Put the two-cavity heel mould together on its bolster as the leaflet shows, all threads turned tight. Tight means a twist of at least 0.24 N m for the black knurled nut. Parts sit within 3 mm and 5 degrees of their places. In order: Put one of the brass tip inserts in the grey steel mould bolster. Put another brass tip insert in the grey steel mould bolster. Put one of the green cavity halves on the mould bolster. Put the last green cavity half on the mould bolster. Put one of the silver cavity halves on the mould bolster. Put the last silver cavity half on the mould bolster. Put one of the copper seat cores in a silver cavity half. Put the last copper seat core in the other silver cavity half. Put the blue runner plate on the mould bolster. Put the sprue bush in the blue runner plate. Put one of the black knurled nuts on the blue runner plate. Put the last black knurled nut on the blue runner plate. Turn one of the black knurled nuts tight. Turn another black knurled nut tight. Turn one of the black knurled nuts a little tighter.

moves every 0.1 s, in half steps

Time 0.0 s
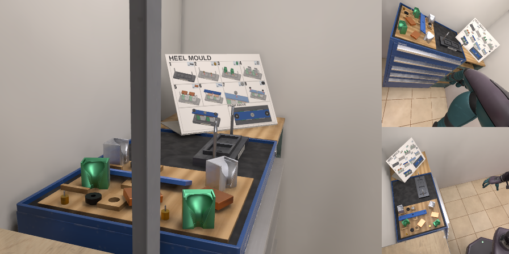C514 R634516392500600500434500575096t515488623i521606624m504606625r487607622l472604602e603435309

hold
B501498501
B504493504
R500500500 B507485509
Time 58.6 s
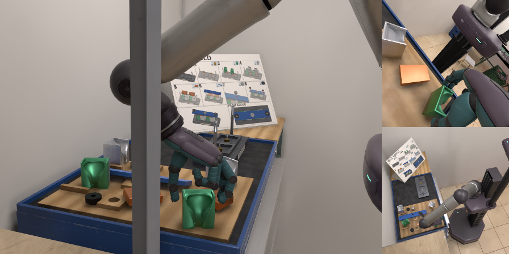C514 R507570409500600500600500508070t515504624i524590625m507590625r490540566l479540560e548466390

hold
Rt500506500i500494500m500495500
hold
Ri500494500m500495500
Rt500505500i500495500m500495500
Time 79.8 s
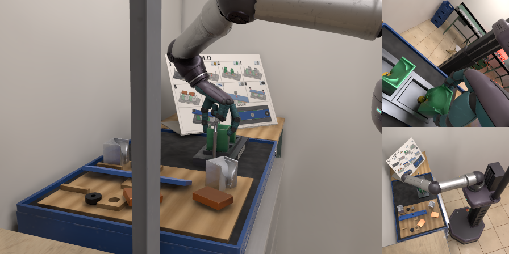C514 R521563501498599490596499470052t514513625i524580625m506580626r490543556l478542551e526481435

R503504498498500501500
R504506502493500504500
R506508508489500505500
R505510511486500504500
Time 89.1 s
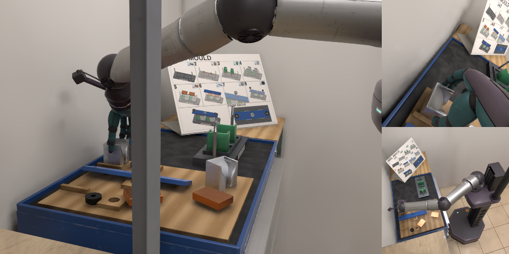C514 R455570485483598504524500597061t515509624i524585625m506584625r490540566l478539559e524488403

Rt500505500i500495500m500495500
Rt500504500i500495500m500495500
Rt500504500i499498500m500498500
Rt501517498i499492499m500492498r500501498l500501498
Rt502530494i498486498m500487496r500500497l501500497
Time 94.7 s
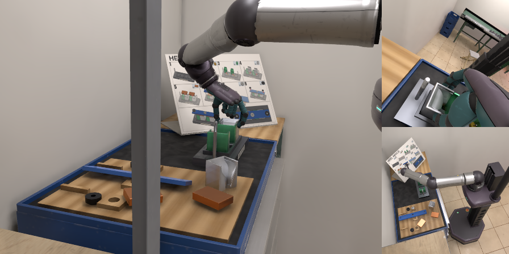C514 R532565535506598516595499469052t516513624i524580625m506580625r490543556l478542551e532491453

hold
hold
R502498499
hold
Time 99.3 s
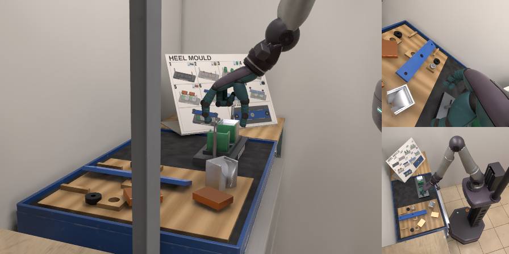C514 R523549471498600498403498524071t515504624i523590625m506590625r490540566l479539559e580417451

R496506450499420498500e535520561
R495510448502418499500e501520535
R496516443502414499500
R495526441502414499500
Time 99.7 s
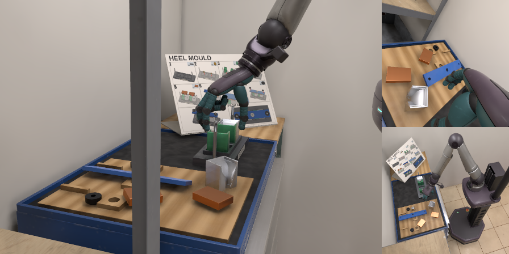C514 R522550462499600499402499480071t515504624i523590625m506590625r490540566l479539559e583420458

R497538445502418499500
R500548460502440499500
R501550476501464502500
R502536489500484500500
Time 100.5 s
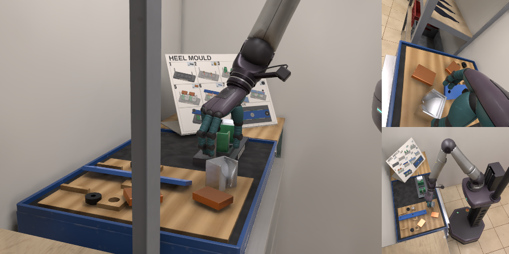C514 R521560453500600500423500436071t515504624i523590625m506590625r490540566l479539559e573428463

R500520500501500502500
R500540500e493534536
R503552501e489544545
R503548501e490542540
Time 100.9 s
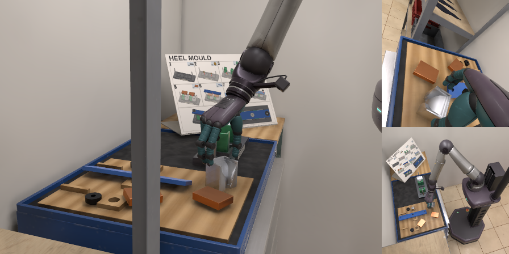C514 R521567453500600500423500436071t515504624i523590625m506590625r490540566l479539559e572433468

R503532501e493528526
Re496516512
hold
hold
Rt500505500i500495500m500495500
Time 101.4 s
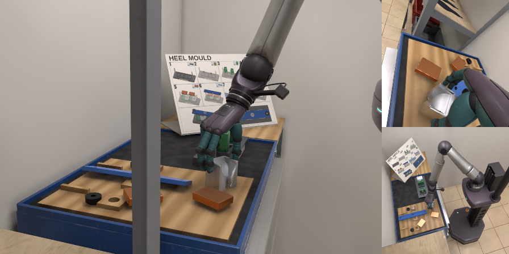C514 R521570453500600500423500436071t515504624i523590625m506590625r490540566l479539559e571436471

hold
Rt500505500i500495500m500495500
Rt500504500i500495500m500495500
Rt500504500i500495500m500495500
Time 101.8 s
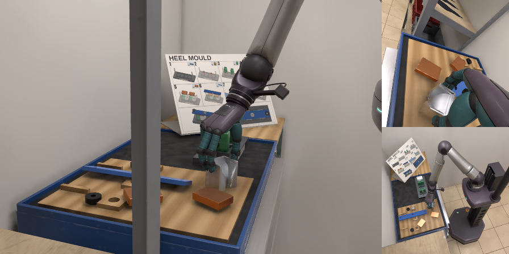C514 R521570453500600500423500436059t515509624i523583625m506584626r490540566l479539559e571436471

Rt500504500i500495500m500495500
Rt500499500i501500500m500499500
Rt501511499i500495499m500494498r500500499l500500499
Rt502524496i499489498m500489497r500500497l501500497
Rt502534493i498484498m500484496
R503494498r500500497l501501497
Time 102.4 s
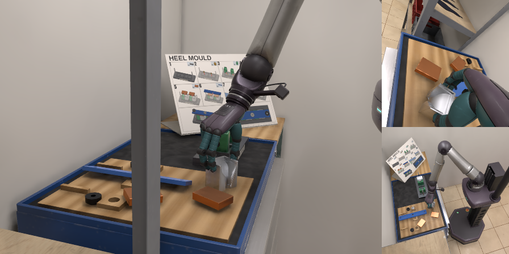C514 R520570453500600500423500436053t515513624i523580625m506580625r490540564l479539558e571436471

R503474498t502534492i499482497m499482495r500500497l501500497
R502450499l500500498
R502424499r500500497l500500498
R503406501e527430432
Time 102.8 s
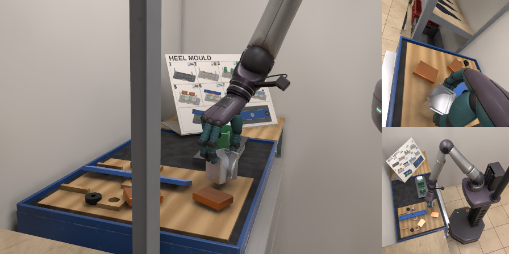C514 R521563453499600500423500436052t515513624i524580625m506580625r491540561l479539554e572430466

R503392508502504499500m500482496r499500497l500501498e539426424
R504386524502510499500
R506390549500524500500
R510402577500538500500r500501498l500501499
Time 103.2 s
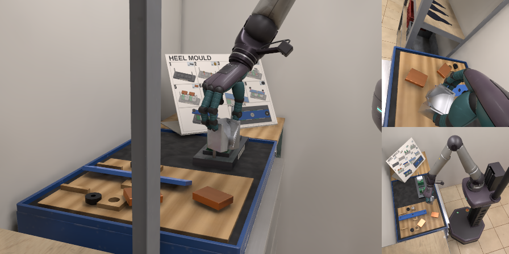C514 R521547455500600501421500439052t515513625i524580625m506580626r490540558l479540552e580418453

R512432605498552501500
R513460625498560501500
R513484635500564500500r500502499l500501499
R515494639500566500500e505512526
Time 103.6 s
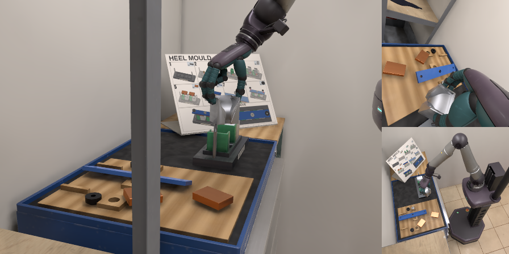C514 R522536477499600500404499471052t515513625i524580625m507580626r490541556l478541551e585415450

R515498639500566500500e501514531
R516500638500566500500e497518531
R515514632500564500500e486526538
R514534620502558499500e483534547
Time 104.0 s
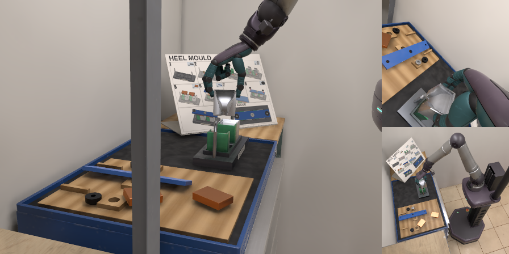C514 R524537501500600499401500510052t515513625i524580625m507580626r490543556l478542551e584418456

R510558587503542501500e484542559
R506576553503526501500e490548564
R503584519t504534491e496552567
R502584503
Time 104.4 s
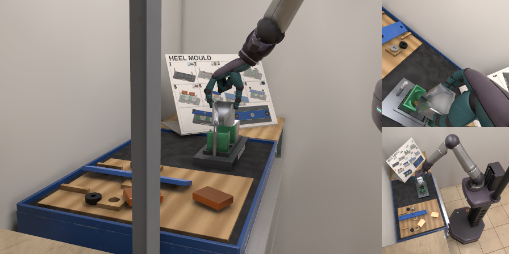C514 R525549513500600500405500530052t515513624i524580625m507580626r490543556l478542551e582426467

R502576496
R502564496
R502540496500500500500
hold
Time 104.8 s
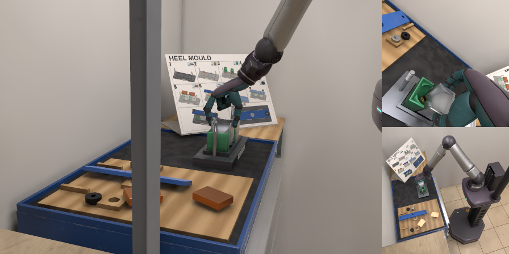C514 R525561513500600500405500530052t516513624i524580625m507580626r490543556l478542551e582433475

R501502497
hold
hold
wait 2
R501496497498498501500
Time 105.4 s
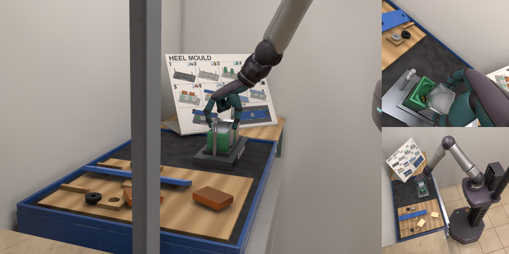C514 R525562513500600500405500530052t516513624i524580625m507580626r490543556l478542551e582434476

R501498497495496503500
R501500497493496504500
R502504499493498504500
R504504502
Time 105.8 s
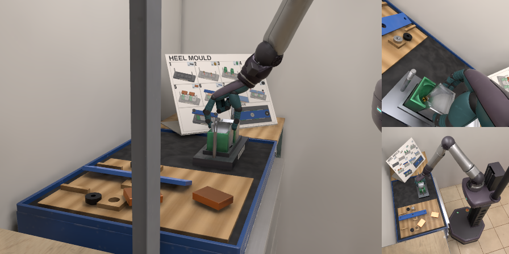C514 R525562513498600497404499528052t516513624i524580625m507580626r490543556l478542551e582435477

R504502502t501534492
R502502499503500501500
R499504496506500498500
R499508491509500496500
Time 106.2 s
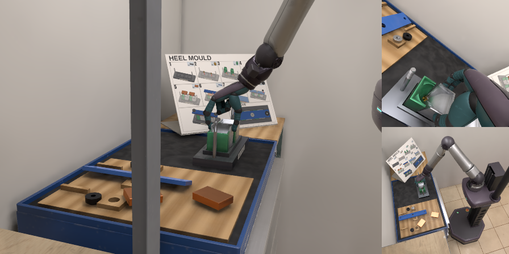C514 R525564513497600497404498528052t516513624i524580625m506580626r490543556l478542551e582436478

R500510488509500496500e510504508
R500508488508500497500
R502506492
hold
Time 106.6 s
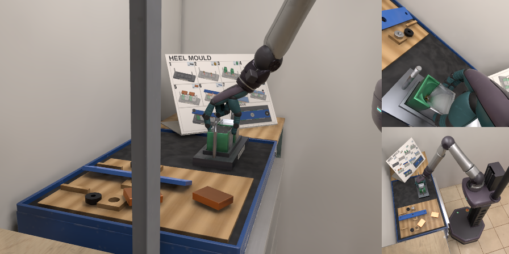C514 R525566512499600502404499528052t515513624i524580625m507580626r490543556l478542551e583437479

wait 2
R502500499t501526495i499487498m500487496
Rt500509499i500496500m500495499
Rt500499500i500501500m500501500
Rt500497500i500503500m500503500
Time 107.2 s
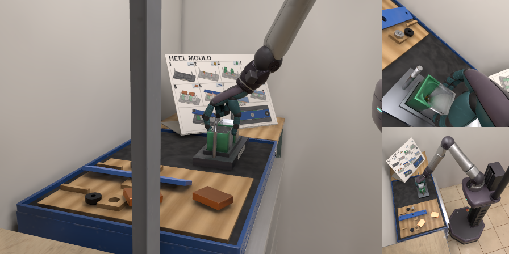C514 R524566512499600502404499528054t515512624i524581625m507581626r490543556l478542551e583437479

Rt500495500i500505500m500505500
Rt500491500i500510500m500509500r500500503l500498504
Rt500494500i500506500m500505500r500499504l500499503
Rt500498500i500501500r500498507l501498506
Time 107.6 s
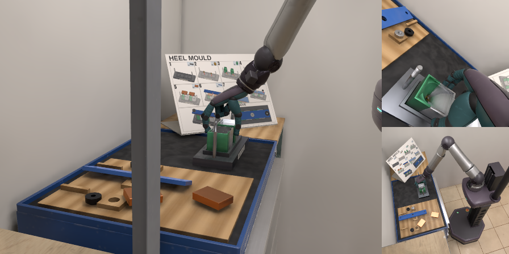C514 R525566512499600502404499528071t515504624i524590625m507589626r490542559l478540553e583437479

R501494497t500502500l501500503
R501474497r500501503l500500503
R498450489r500500502l500500502
R484428465501510502500r500500502
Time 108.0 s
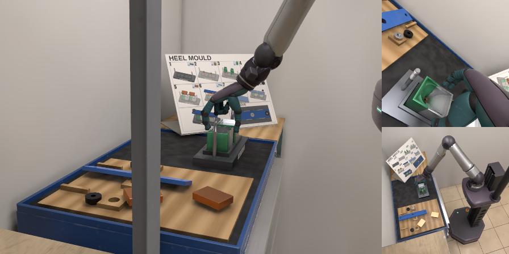C514 R524562512499600502404499528068t515505624i524588625m507589626r490542564l478540557e584434477

R468422437499518503500r500499502
R457440416498524501500l500500501e459442409
R452464409498526501500e425456394
R451480408498526501500e406470382
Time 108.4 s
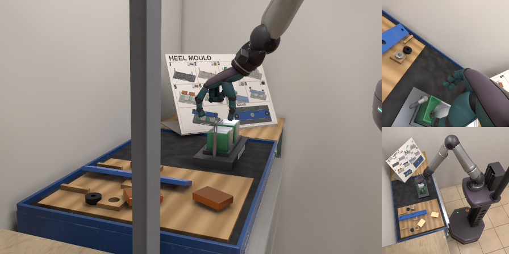C514 R518552500498600501408498540068t515505624i524588625m507589626r490541566l478540559e578424463

R450488406498528504500l501499501
R448492400498530504500
R445496395498532504500
R441496393499534503500
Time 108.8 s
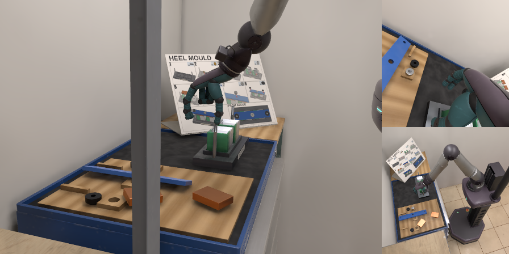C514 R509551483497600500417497556068t515505624i524588625m507589626r490540566l479539560e563422440

R439498389499534503500
R438498388501534504500
R440498387501534504500
R436498382501534504500
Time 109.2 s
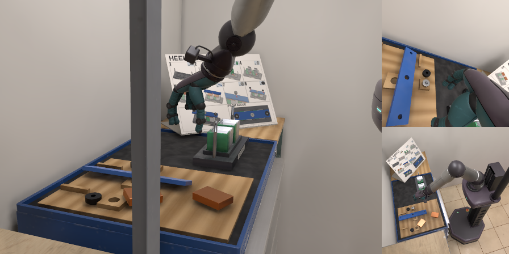C514 R499551466495600500429496570068t515505624i524588625m507589626r490540566l479539560e552426409

R432498375499536506500
R430508369499538506500
R429522367500538507500
R437550383501532504500e507634344
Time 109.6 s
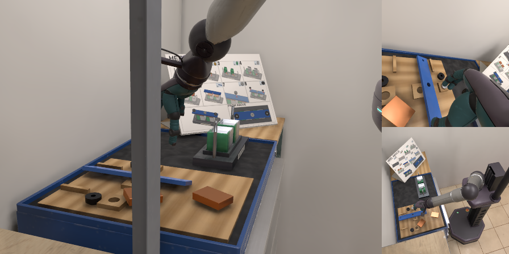C514 R486552442492600501449495586068t515505624i524588625m507589626r490540566l479539560e552442373

R451576408501526504500e498634391
R471588445501516502500
R488582474501508502500
R500556493
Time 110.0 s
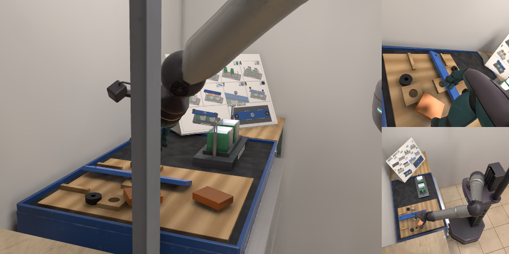C514 R479564429491600503459493591068t515505624i524588625m507589626r490540566l479539560e551462359

hold
hold
R503500501
hold
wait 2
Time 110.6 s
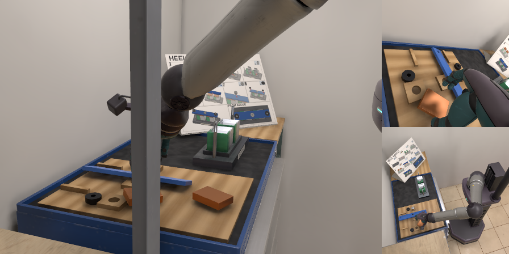C514 R479569429490599503460493591068t515505624i524588625m507589626r490540566l479539560e550465358

hold
R502496503
hold
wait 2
R504520502497500499500t500502500i500498500m500498500
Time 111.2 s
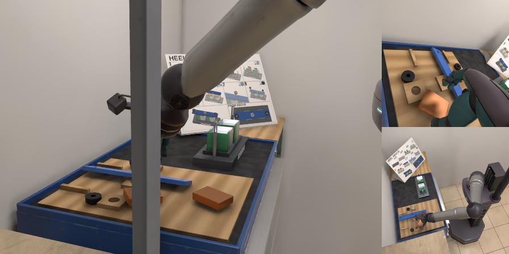C514 R479569429490599503460493591068t515505624i524588625m507589626r490540566l479539560e550465358

R502540503t500505500
R501554504497498499500t500514500i499493500m499493499r500500498l500501498
R498548504t500504500i499497500m500497499r500499500l500501500
R501532502t500498500i499500500m500499500r500500501
